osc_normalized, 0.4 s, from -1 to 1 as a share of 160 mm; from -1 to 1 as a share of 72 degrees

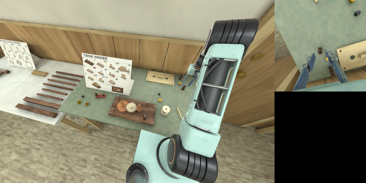R 590 -116 85, 1 0 -100, 0 100 0, 44. Base. Camera -11 155 692, 55 16 -82, 27 -96 0

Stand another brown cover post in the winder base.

[-0.010, 0.004, -0.123, -0.002, 0.006, 0.000, 0.36, 0.000, 0.000, 0.000]
